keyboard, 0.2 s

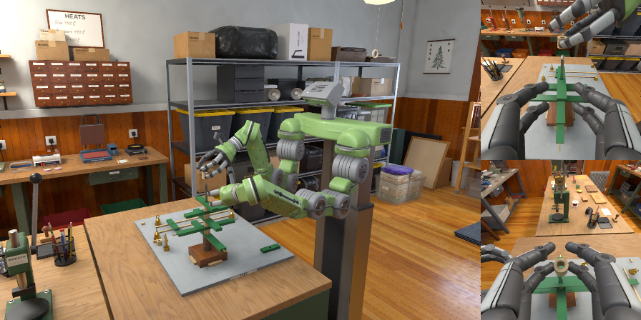R -142 361 1215, -73 54 -42, -50 0 87, 15, tips 19 -15 147, 18 15 147, -18 17 147, -18 -17 147. L -75 429 1110, -47 39 79, 86 0 52, 38, tips 18 27 147, 18 -27 147, -18 -27 147, -18 27 147. Base. Camera 749, 0 25 97, 100 0 0

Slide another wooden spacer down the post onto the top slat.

R> d4 f10 s3 x1
